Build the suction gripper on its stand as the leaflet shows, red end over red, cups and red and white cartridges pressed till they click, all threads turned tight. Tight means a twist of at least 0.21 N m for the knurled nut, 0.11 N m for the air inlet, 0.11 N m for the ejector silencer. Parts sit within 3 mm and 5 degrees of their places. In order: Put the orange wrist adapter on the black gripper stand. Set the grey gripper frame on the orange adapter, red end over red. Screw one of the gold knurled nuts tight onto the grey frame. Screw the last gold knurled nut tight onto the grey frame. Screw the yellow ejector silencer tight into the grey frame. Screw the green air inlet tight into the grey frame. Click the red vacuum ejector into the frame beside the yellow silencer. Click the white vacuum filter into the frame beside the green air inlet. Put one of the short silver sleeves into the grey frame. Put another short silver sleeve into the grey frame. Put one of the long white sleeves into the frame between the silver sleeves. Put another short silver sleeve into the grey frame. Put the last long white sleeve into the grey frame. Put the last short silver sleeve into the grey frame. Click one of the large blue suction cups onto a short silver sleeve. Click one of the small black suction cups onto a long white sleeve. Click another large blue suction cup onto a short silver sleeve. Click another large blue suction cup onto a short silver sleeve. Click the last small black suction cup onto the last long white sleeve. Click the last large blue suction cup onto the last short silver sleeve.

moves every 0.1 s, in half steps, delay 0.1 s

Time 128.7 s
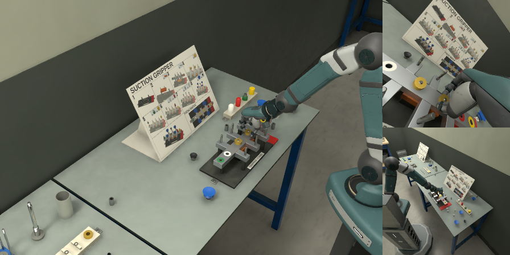C539 R564749558496600505433494574009t515530624i516563625m506545562e625629497

R510498508485530517500
R511498509485530517500
R513498508485530517500
R513500508487528516500
R514500507488524515500
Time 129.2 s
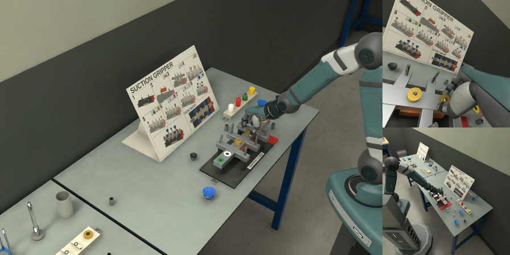C539 R564749559480598494456497590009t513530624i516563625m506545562e626629497

R513498506491520511500
R511500505494512506500
Rt511536483
hold
hold
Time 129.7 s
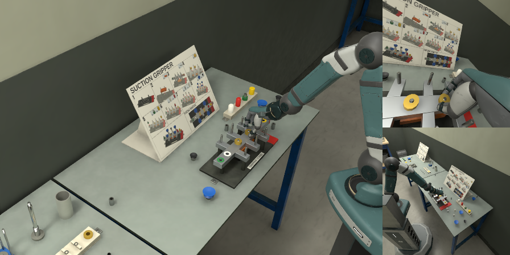C539 R564749559471595491469499595010t513529624i516563625m506545562e626629498

R500500500500500500500
hold
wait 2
R507498503t508523492i504479492
R508498504t501504499i500496499
R505498504503494493500t500498500i500502500
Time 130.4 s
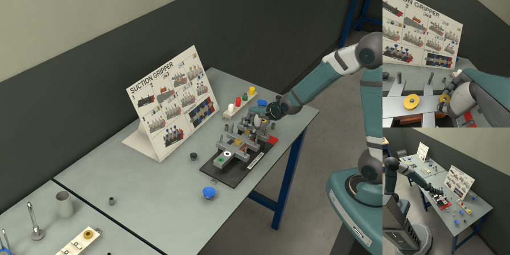C539 R564749559471595491468499595010t513529624i516563625m506545562e626629498

R503498501508482487500t500496500i499504500
R500498500513476484500t500492500i500507500m500500502
R499498498513474484500t501492500i500508500m500499506
R496500498515472483500t501495500i499505500
R496500498516472484500t502499500i500501500m500500506
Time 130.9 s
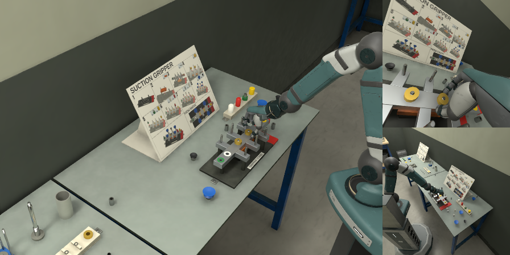C539 R565748559483598495453496588021t513522624i515571625m506545564e626629497

R496500498516472484500t501501500i500499500m500500506
R496500498513472484500m500500505
R496500498513472484500m500499504
R498500497513472484500m500500502
R498498497515472483500
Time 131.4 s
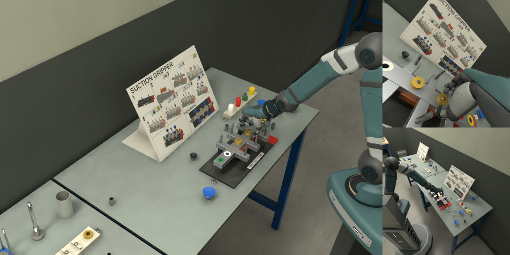C539 R565749559498600507430494572022t515521624i515572625m506544573e625629497

R498500497516472484500
R497500495514472486500
R497500495513472484500
R498500497514474486500
R499502498511478488500
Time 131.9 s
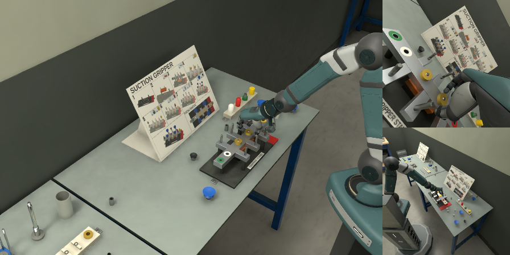C539 R565748559509597522413497549022t515521624i515572625m506544574e625629496

R499500498507488493500
hold
hold
R499500498500500500500
hold
R500500500
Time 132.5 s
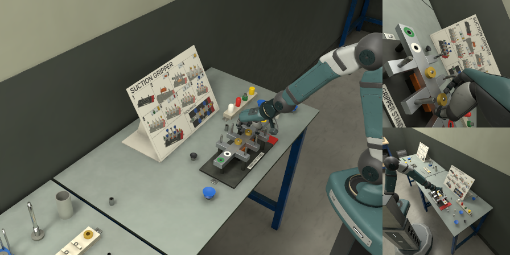C539 R564748559512595529408500540022t515521624i515572625m506544574e625629496

Rt500504500i500495500
hold
R502500499
Rt500503500i500495500
Rt500503500i500495500
Ri500495500
